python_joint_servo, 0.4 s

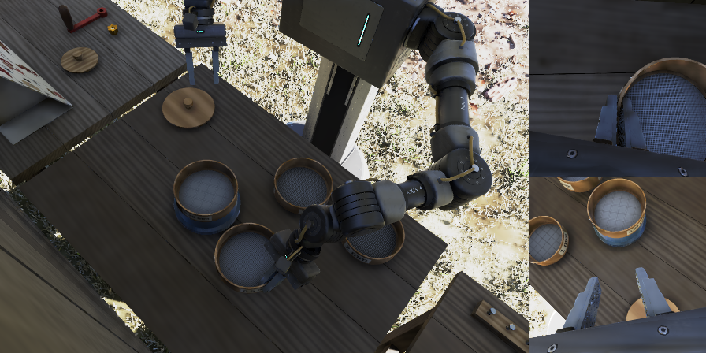R joints 116 39 -87 127 -69 4 -42, 497 -133 1058, 38 39 -84, 72 -70 0, 44. L joints 84 33 -75 73 -65 -19 -78, 742 257 896, 54 -17 -82, -31 -95 0, 5. Torso joints 643. Camera 985 360 1763, -45 -27 -85, -61 79 7
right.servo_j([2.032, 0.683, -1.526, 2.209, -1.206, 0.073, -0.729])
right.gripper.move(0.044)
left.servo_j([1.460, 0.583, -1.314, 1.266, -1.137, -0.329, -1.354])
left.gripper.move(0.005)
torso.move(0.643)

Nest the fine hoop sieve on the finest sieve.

right.servo_j([2.030, 0.684, -1.527, 2.211, -1.205, 0.070, -0.729])
left.servo_j([1.636, 0.503, -1.327, 1.273, -1.277, -0.216, -1.291])
left.gripper.move(0.000)
torso.move(0.645)
